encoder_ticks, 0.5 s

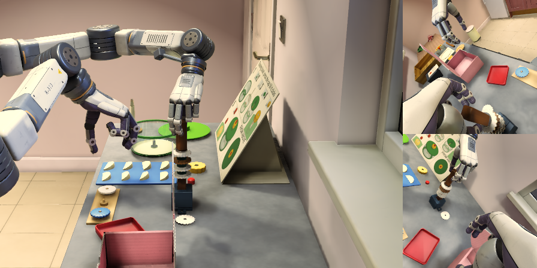R joints 87 53 -68 132 72 -84 53, 448 -126 266, 0 0 -100, 91 42 0, 58, tips 15 10 124, 24 83 126, 6 83 125, -10 40 66, -21 39 60. L joints 94 29 -89 66 127 -82 -72, 599 101 227, 0 0 -100, 30 95 0, 37, tips 15 -21 124, 24 -73 125, 6 -73 125, -10 -41 66, -22 -39 59. Torso joints 693. Base. Camera 622 -1368 736, 2 94 -34, 100 -2 0
3037,2647,1279,3552,2867,1093,2652,58,15,10,124,24,83,126,6,83,125,-10,40,66,-21,39,60,3119,2375,1041,2794,3490,1114,1234,37,15,-21,124,24,-73,125,6,-73,125,-10,-41,66,-22,-39,59,693,0,0,2048

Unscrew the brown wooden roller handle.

3038,2644,1280,3551,2869,1091,2653,58,15,10,124,24,83,126,6,84,125,-10,41,66,-21,39,60,3119,2182,1038,2503,3465,775,762,27,15,-27,124,24,-68,125,6,-68,125,-10,-41,65,-21,-39,59,692,0,0,2048
